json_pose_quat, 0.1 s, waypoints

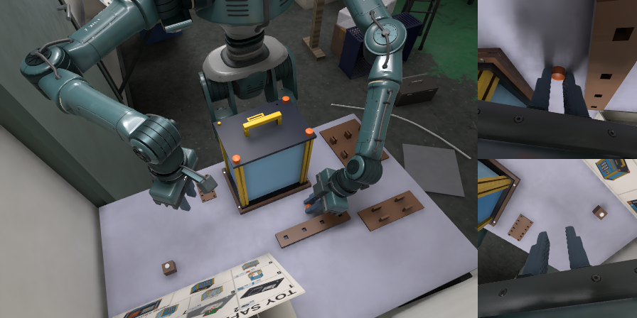R 470 -330 224, -1 0 -100, 78 -62 0, 24. L 509 -31 17, -18 -47 -86, 94 -34 -1, 17. Base. Camera 797 -276 768, -57 13 -81, 35 93 -10
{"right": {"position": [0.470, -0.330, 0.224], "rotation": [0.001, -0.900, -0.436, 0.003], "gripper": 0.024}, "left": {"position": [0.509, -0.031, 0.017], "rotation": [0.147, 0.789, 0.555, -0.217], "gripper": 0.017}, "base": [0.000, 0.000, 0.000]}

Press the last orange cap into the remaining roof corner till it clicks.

{"right": {"rotation": [0.002, -0.899, -0.438, 0.000]}, "left": {"position": [0.510, -0.030, 0.017], "rotation": [0.149, 0.794, 0.551, -0.212], "gripper": 0.000}}
